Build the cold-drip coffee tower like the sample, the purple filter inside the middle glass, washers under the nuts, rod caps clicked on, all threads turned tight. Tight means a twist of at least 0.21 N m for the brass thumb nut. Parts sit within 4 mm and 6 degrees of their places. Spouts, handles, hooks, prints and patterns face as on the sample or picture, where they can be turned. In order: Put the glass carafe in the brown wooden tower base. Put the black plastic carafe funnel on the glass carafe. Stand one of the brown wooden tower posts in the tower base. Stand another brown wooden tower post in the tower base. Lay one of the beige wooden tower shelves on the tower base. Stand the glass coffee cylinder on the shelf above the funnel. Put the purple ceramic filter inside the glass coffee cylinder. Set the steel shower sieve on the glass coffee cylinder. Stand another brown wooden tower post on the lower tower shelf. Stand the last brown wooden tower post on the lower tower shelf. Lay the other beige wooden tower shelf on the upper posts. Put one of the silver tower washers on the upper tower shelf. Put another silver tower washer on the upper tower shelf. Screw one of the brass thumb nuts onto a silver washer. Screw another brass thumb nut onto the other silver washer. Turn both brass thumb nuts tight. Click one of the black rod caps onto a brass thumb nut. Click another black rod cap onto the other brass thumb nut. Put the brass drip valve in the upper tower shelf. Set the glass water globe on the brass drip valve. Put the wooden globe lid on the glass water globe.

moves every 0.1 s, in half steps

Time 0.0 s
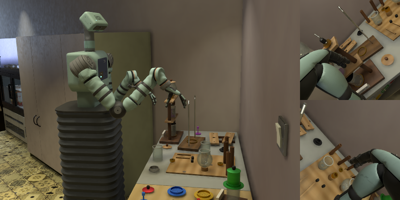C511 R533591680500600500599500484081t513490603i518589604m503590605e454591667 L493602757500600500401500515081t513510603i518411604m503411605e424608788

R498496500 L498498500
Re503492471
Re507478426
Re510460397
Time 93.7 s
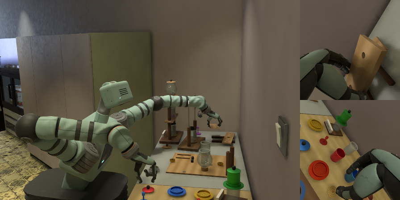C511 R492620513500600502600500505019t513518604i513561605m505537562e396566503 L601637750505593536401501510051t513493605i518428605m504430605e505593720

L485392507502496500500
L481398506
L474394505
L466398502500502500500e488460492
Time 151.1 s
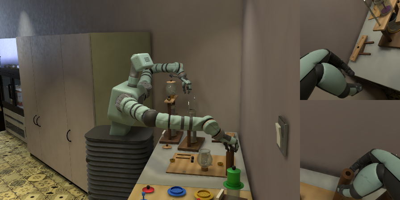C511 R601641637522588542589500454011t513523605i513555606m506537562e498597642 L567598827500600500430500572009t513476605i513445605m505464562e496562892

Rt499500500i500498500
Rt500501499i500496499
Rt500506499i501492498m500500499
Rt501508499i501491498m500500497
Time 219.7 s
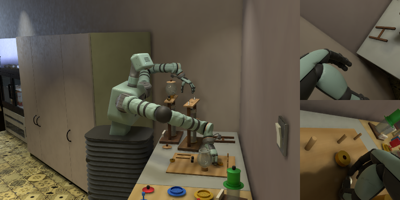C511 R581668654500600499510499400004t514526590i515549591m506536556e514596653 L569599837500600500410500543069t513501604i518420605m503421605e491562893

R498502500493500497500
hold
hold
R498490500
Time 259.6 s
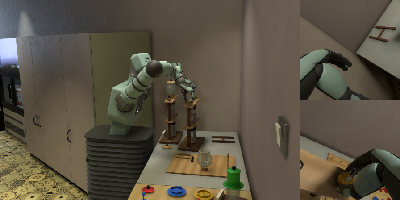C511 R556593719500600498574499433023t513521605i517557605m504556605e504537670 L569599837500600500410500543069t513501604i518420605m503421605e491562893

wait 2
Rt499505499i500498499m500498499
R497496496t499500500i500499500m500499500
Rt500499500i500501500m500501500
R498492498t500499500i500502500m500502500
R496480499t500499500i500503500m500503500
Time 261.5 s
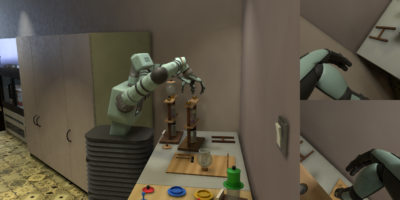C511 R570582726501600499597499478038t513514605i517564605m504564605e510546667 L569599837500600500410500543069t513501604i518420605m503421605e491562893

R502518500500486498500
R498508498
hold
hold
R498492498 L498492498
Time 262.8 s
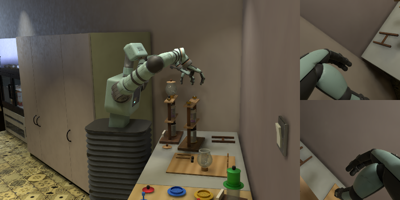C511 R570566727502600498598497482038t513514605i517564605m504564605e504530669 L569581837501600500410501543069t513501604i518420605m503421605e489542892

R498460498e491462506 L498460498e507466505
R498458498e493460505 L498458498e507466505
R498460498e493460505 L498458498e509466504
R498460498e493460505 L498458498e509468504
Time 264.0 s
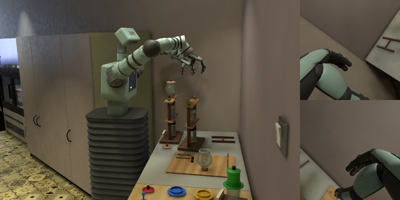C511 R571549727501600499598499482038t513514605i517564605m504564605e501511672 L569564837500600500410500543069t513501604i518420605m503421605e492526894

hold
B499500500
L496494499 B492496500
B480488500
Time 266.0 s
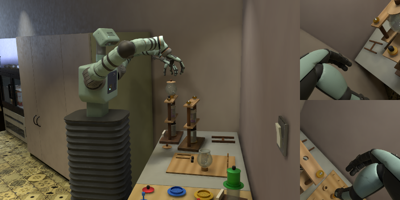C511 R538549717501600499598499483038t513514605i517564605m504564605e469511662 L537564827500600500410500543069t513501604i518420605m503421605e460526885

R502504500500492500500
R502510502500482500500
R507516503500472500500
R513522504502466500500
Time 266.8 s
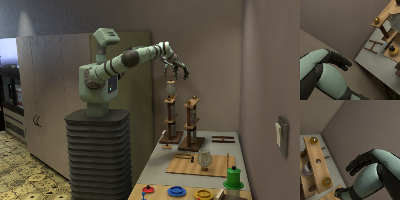C511 R545558720501600499597500523038t513514605i517564605m504564605e473524658 L537564828500600500410500543069t513501604i518420605m503421605e459526885

R517526503502462500500
R516526501500462500500
R516526501500464500500
R518526501502464500500
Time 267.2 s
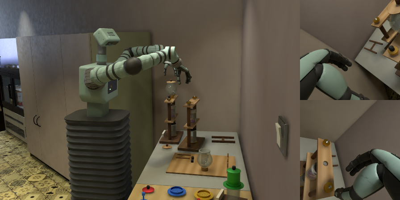C511 R549564720500600500587500549038t513514605i517564605m504564605e477533658 L537564827500600500410500543069t513501604i518420605m503421605e459526885

R518526499502462498500
R516526497500462498500
R515526495500462500500
R515528493500462500500
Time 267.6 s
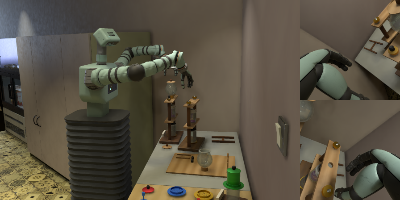C511 R554571720500600500569499572038t513514605i517564605m504564605e480542660 L537564828500600500410500543069t513501604i518420605m503421605e459526885

R511528492500464500500
R506528491500464500500
R503530491500462500500
R499532492500462498500
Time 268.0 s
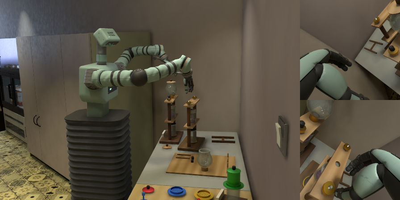C511 R556578719500600501546500589038t513514605i517564605m504564605e484549665 L537564828500600500410500543069t513501604i518420605m503421605e459526885

R497532494498464498500
R497530496498466500500
R498526498500476500500
R498522498500488500500
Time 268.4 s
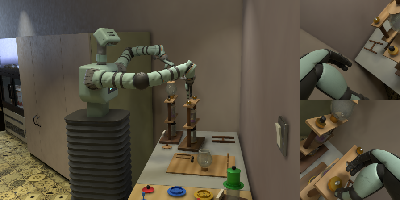C511 R556585718500600500523500597038t513514605i517564605m504564605e486554670 L537564828500600500410500543069t513501604i518420605m503421605e459526885

R495512497
hold
hold
hold
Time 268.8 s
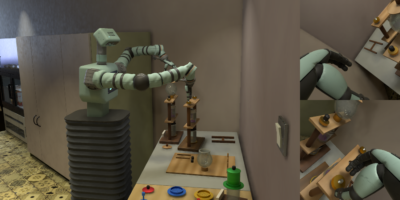C511 R556587718500600500522500598038t513514605i517564605m504564605e486555670 L537564827500600500410500543069t513501604i518420605m503421605e459526885

L496486489500498500500t500497500i500503500m500502500
L495474474500496500500t500492500i500508500m500508500
L494466456500494500500t500488500i500512500m500512500
L493460438500492500500t500488500i500512500m500512500
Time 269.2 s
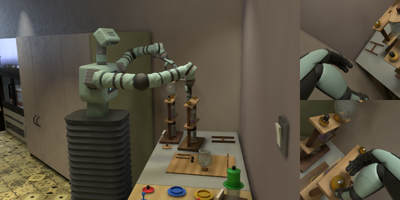C511 R556587718500600500522500598038t513514605i517564605m504564605e486555670 L537560822500600500408500540054t513495605i518428605m503428605e465530885

L492456420500488500500t500497500i500502500m500501500
L491454406500484500500t501489499i500506499m500503499
L494456397502480500500t500497500i500502500m500503500
L495460395502478500500t500495500i500505500m500504500
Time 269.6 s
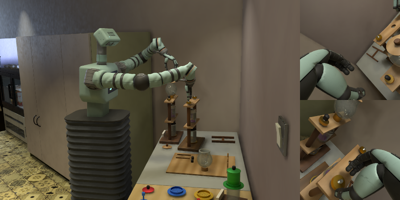C511 R556587718500600500522500598038t513514605i517564605m504564605e486555670 L536551803499600500404499529038t513485604i518435605m503434605e488535874

R496496499 L499462392500474498500t501487498i500510499m500507499
L501464394500472498500t500501500i500499500m500501500
L504470396500470498500i500497500m500499500
L509478393498468498500
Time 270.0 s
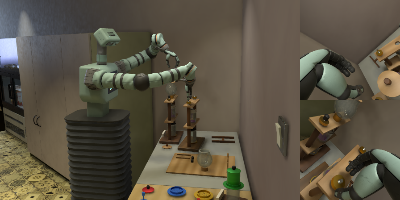C511 R556587718500600500522500598038t513514605i517564605m504564605e486554670 L537544780500600501400500509033t513482604i518437605m503437605e503524852

L518486395498468498500i500498500
L523494402498466498500
L529506413498466498500e519484391
L536518429498468500500
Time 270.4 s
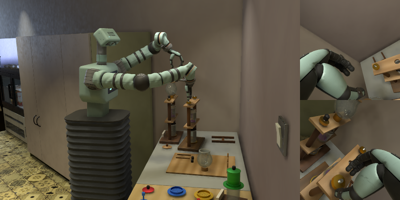C511 R556587718500600500522500598038t513514605i517564605m504564605e486554670 L543543758500600501401500484037t513485604i518436605m503436605e508515827

L543532448498468500500
L547544465498468498500
L550554483498466498500
L552562497498464498500
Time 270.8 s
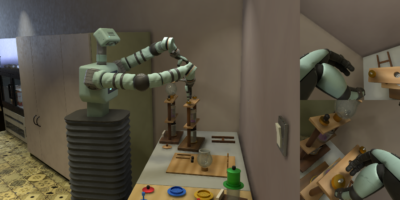C511 R556587718500600500522500598038t513514605i517564605m504564605e486554670 L554552749500600501408500460037t513485604i518436605m503436605e510518811

L550564509498462498500
L546566518498462500500
L541564523498462500500e512542474
L535562526498462498500e510542478
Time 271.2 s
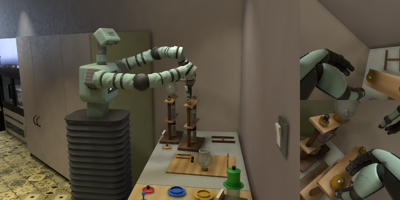C511 R556587718500600500522500598038t513514605i517564605m504564605e486554670 L564567752500600500424500435037t513485604i518436605m503436605e512525804

L529558527500462498500e508542476
L525558526500462500500
L520554523500466500500
L513548516500470498500
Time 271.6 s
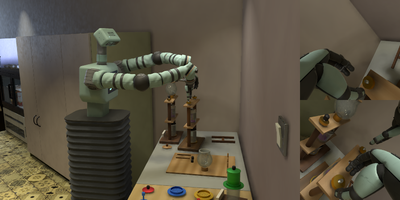C511 R556587718500600500522500598038t513514605i517564605m504564605e486554670 L570580757500600500445500417037t513485604i518436605m503436605e514533799

L504540509500478498500
L499528506500488500500
L499514504
hold
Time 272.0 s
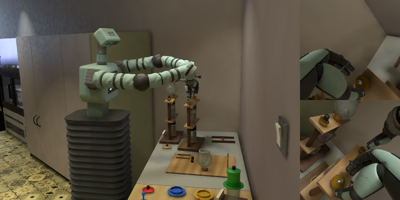C511 R556587718500600500522500598038t513514605i517564605m504564605e486554669 L572587758500600500454500411037t513485604i518436605m503436605e514537796

hold
hold
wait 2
L494496503
hold
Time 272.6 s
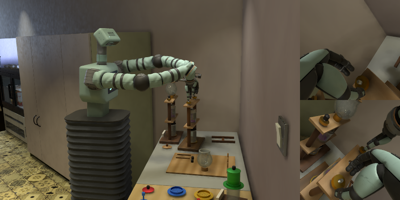C511 R556587718500600500522500598038t513514605i517564605m504564605e486554670 L571587759500600500454500411037t513485604i518436605m503436605e514537796

hold
hold
R499510504t500503500m500499500 L496510503t500498500i500501500
R499522508500498498500t500507499i500497500m500498500 L495522505500500498500t500491499i500505500m500502500
R499526506t500502500i500500501m500499500 L495526505t500498500i500501500m500501500
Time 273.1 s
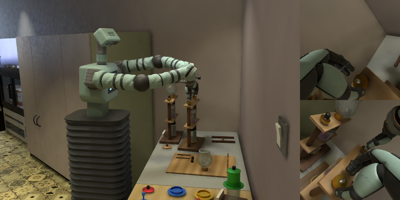C511 R556590719500600500521500598035t513516605i517564605m504563605e486556670 L571590759500600500454500411034t513483604i518437605m503436605e514538797

R496522503i500499500 L497524505t500492499i500505500m500503500
R496514503t500498500 L496514503t500504500i500499500m500501500
Lt500503500
hold
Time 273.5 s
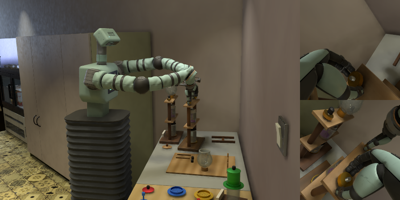C511 R556594719500600500521500598034t513516605i517563605m504563605e486558670 L571593759500600500454500411032t512483604i518438605m503438605e515540798

hold
hold
hold
R496496501
R494496503 Lt501500500
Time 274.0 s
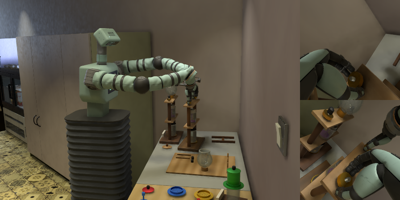C511 R556594719500600500521500598034t513516604i517563605m504563605e486558670 L571593759500600500454500411034t512484604i518437605m503438605e515540798

hold
hold
hold
R496496501500502500500t500505500i500496500m500495500 L498498502500502500500t500496500i500504500m500505500
R496496501500504500500 L498498502500504500500
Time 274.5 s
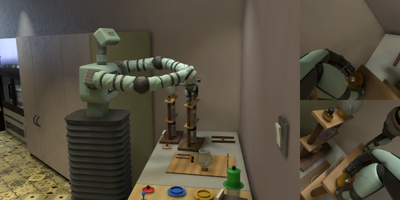C511 R556593719500600500521500598033t513517604i517562605m504562605e486558670 L571594759500600500454500411033t513484604i518438605m503439605e515540798

R496496503500506500500t500505500m500495500 L498496500500506500500t500496500i500504500m500505500
R496496503500506500500t500499500i500496500m500495500 L496496503500506500500t500501500i500504500m500504500
R496496503500508500500 L497496505500508500500t500499500i501500500m501500500
R497498505500512500500t500502500i500501501m499500500 L496498503500510500500t500495500i500502500m500500499
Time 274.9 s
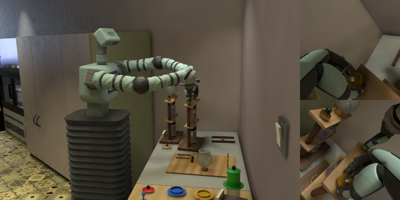C511 R556593719500600500526500596027t512518605i517557605m504557606e485558668 L571593759500600500449500414027t513483604i518443605m503444605e515540799

R496498503500520500500t501508499i500499500m500499499 L496498503500520500500t500490498i500504499m500501499
R498498500500534500500t501512498i500496499m500498499e490490477 L496496503500534500500t501489498i499505499
R498498500498560500500t501509498i500497499 L498496502500560500500t501489497i500505498m500502499
R496496503498582500500t502509498i500496499m500496499 L499496504498582500500t500489497i500507498m500502499
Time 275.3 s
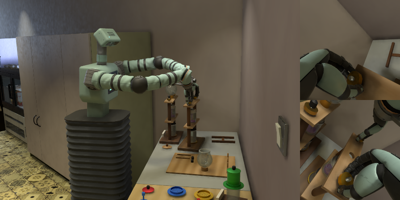C511 R556594719500600499553501585024t511521604i517557605m504557605e482556662 L571594759500600501427501431023t513479604i518443605m503444604e517540808

R497496505500590500500t502509498i500494498m500495498 L499496504498590500500
R497496505502592500500t502510498i500493498m500494498 L499496504498592500500t500488497i499508498m500504500
R496496503502592498500t503512497i500493498 L499496504498594500500
R496496503500592498500t504513497i500492498m500493498 L498496502498594498500
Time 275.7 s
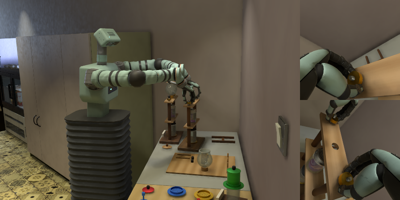C511 R556594719500600500595500533023t511522604i518557605m503557605e480546659 L571594759500600500400500493022t514479604i517444605m503446604e517546826

R496496503500594500500 L496496503498594498500
R496496503500590500500 L496496503498590500500
R496496503498578500500 L498496502498576500500
R496496503498560500500 L498496502498560498500
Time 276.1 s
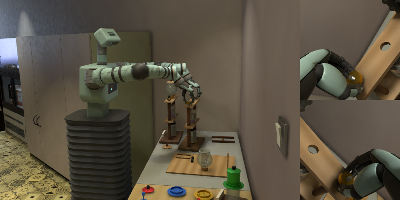C511 R556594719500600501595500468022t512522604i518557605m503557605e485539669 L571594759500600500417500555022t514479604i517443605m503446605e515552837

R496496503498534500500 L496496503498534500500t498489498i500509498
hold
L496496501500502500500
hold
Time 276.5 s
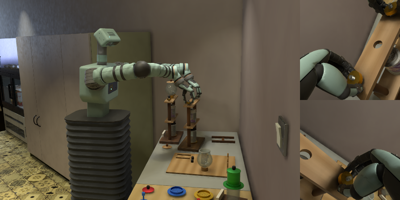C511 R556594719500600500589500454022t512522604i518557605m503556605e486538673 L571594759501600500426501567021t514478604i517443605m503446605e515554838

Rt502509498i499493498m501495498 L498496502500498500500t498492498i500507498m500503499
R494494503500494500500t501503500i500498500m500498500 L498496502500494500500t500497499i500502499m500501499
R494494503500486500500t500499500i500501500m500501500 L496496503500486500500t500501500i500499500m500499500
R496496503498468500500i500501500m500501500 L496496503500470500500i500498500m500498500
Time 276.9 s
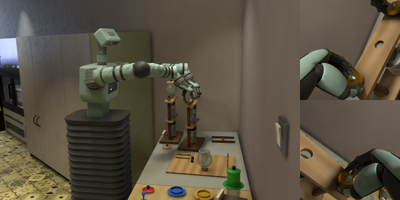C511 R556593719501600500591499459024t512522604i518559605m503558606e486538671 L571594759501600500423500563023t514479604i518442605m503445605e515553838

R496496503498450500500t500498500i500501500m500501500 L496496501500450500500t500502500i500498500m500498500
R496496501500432502500t500498500i500501500m500501500 L496496501500432502500t500502500i500498500m500497500
R496498501500416502500t500498500m500501499 L498496498500418502500t500503500
R498498498500410500500 L498496498502410500500t500501500i499499500e511468435
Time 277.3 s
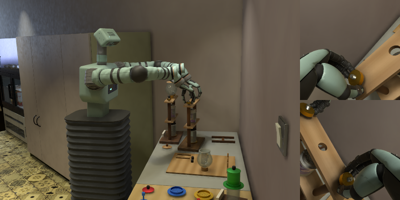C511 R556593720500600499600500507028t512520604i518560605m502560606e482544663 L571594759499600500402499520028t513482604i518439605m503442605e516549832

R498498498502410500500i500499500 L498496500502408500500i499500500m500498500
R498496498502412500500m500501500 L498496500500410500500i500501500
R500498500500410500500 L498498500502410500500
R498498502500410500500i500501500m501500500 L498498500502410500500
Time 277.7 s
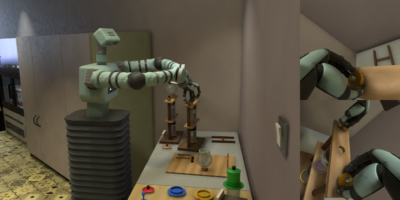C511 R556593719500600499573501568029t512519604i518559605m502561605e481552660 L571593759500600500411500453030t513483605i517440605m503440605e517542816

R498498500500412500500 L496498501502412500500t500499500
R498498500500424500500t500499500 L496496501500426500500
R496498503500440500500 L496496501500442498500
R497496505500466498500 L496496503500468498500
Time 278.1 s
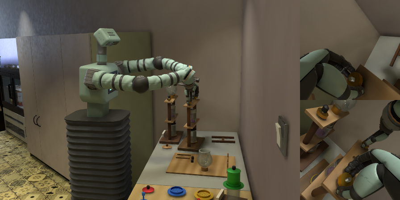C511 R556593719500600500525500597030t512518604i518560605m503561605e486557668 L571594759500600500450500413030t513483605i518440605m503440605e515540799

L497496505500490500500
Rt500501500 L496496503
hold
Rt501500500i499497500m500497500 Lt500499500i500502500m501502500
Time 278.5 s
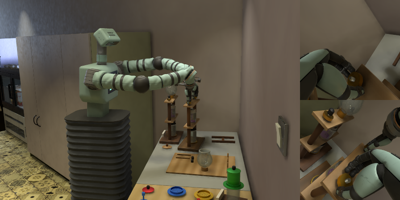C511 R556593719500600500521500598031t512517604i518560605m503561605e486557669 L571593759500600500454500411030t513483605i518440605m503440605e515540798

R498498502500504500500i499495500m500495500 L496498503500502500500i500505500m501504500
R498498502498508500500i500495500m500495500 L497498505500506500500m500504500
R496498501498508500500t500504500i500499500m500501500 L497498505500508500500t500497500i500500499m500499500
R496496501500510500500t500510499i500497499m500499500 L496498503500510500500t500492499i500502499m500499500
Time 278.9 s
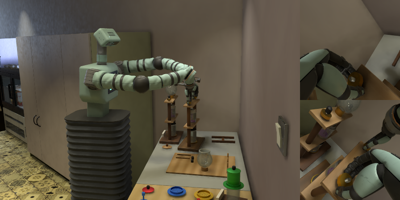C511 R556593719500600500525500597027t513517604i518556605m503556605e486557669 L571594759500600500451500413027t513483605i518444605m503443605e515540799

R496496503500520500500t501514497i500494498m500498499 L496496503500520500500t501487497i500504498m500501499
R496496503500536500500t501511498i500495499 L497496505500536500500t500490497i500504499
R498496502500560500500t502511498i499494499m500497499 L499498504500560500500t500490497i500505499
R499496504500582500500i499493498 L499496504498582500500t500490498i500506499m500501500
